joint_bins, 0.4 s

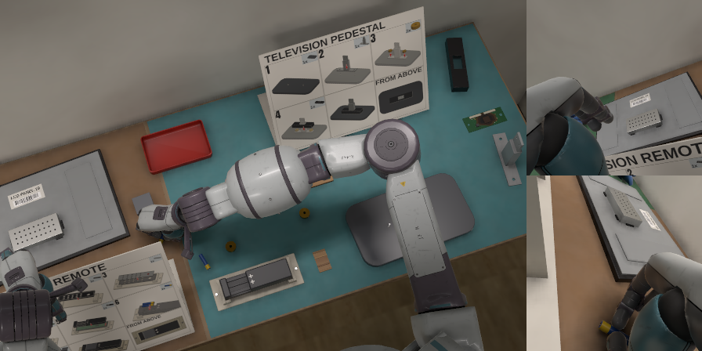R joints 138 29 -108 101 70 -46 47, 802 56 1, 1 0 -100, 81 59 1, 0, tips 24 44 133, 27 69 135, 9 54 86. L joints 113 46 -27 105 61 -115 33, 741 330 336, 0 0 -100, -100 0 0, 119, tips 21 14 152, 30 -130 154, 6 -130 154. Torso joints 254. Base. Camera 156 164 1757, 32 -21 -92, -61 -79 -3

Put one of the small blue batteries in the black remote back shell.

133 132 128 124 140 129 116 0 129 132 127 129 125 128 128 128 124 127 128 128 128 128 129 128 255 128 128 128 128 128 128 128 128 128 129 128 128 128
